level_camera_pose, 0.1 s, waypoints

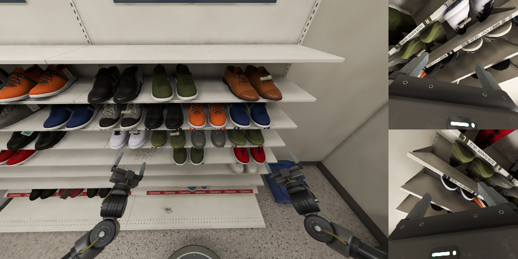R 425 551 392, -1 0 100, -71 70 -1, 110. L -308 551 380, -2 0 100, -71 -71 -2, 110. Base. Head 0 42. Camera 1524, 0 67 74, 100 0 0
R606638348499500600429570499110 L423638345498500600429429498110 B500500500 E500500

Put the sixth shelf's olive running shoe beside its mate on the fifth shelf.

done
